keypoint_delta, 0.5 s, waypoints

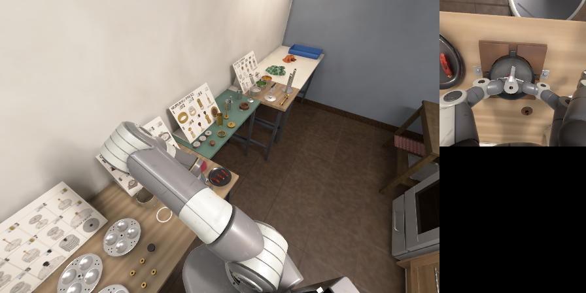R -121 923 480, 1 100 -1, -55 0 -83, 30, tips 0 -28 158, 30 124 157, 0 25 160, -30 125 157. Base. Camera 974, 0 74 67, 100 0 0

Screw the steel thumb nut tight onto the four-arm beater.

R503500499450501510547501493t500500500i500500500m500500500r500500500 B500500500
